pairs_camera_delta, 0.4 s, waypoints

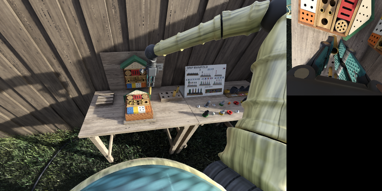R 54 -89 737, 1 74 68, -12 -67 73, 14. Base. Camera 668, 0 -74 -67

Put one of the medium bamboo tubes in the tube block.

position x=-93 y=+41 z=-24 rotation rx=-0.1 ry=-0.2 rz=+0.2 grip=-14 | base forward=+0 left=+0 turn_left=+0.0
